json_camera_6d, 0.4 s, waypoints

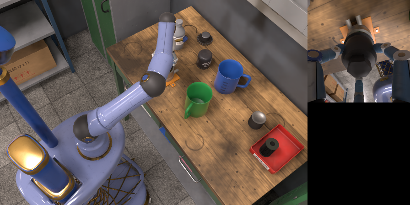R 60 -217 1447, 1 50 87, -25 84 -48, 63, tips 0 -38 145, 34 21 146, -35 21 146. Base. Camera 2178, 0 -49 -87
{"arm": {"position": [0.060, -0.217, 1.447], "rotation": [0.969, 0.210, -0.133, -0.248, 0.840, -0.482], "gripper": 0.063, "thumb": [0.000, -0.038, 0.145], "index": [0.034, 0.021, 0.146], "middle": [-0.035, 0.021, 0.146]}, "base": [0.000, 0.000, 0.000]}

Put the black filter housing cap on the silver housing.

{"arm": {"position": [0.060, -0.209, 1.460], "rotation": [0.968, 0.211, -0.134, -0.249, 0.841, -0.480], "gripper": 0.049, "thumb": [0.000, -0.007, 0.134], "index": [-0.009, -0.002, 0.121], "middle": [0.010, -0.001, 0.120]}, "base": [0.000, 0.000, 0.000]}
